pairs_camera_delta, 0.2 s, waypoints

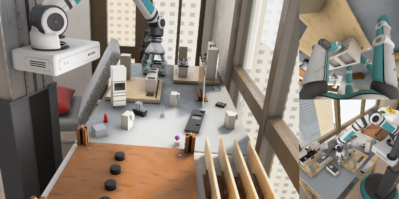R 24 -149 1592, -5 99 12, 100 6 -7, 58, tips 0 -38 147, 99 -32 141, 22 29 147, -22 30 147, -89 -29 145. Base. Camera 518, 4 -93 -37

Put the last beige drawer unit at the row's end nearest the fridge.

position x=+0 y=+0 z=+0 grip=+11 thumb thumb_x=+0 thumb_y=-6 thumb_z=+0 index index_x=+8 index_y=-3 index_z=-7 middle middle_x=+3 middle_y=+5 middle_z=+0 ring ring_x=-3 ring_y=+4 ring_z=+0 little little_x=-16 little_y=-5 little_z=-10 | base forward=+0 left=+0 turn_left=+0.0
